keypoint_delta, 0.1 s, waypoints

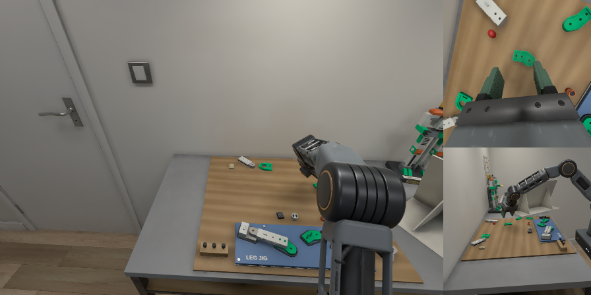R 371 524 581, 50 83 27, 46 1 -89, 56. Base. Camera 622, 0 57 82, 100 0 0

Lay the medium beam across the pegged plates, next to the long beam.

R526502517489498510502499518 B500500500
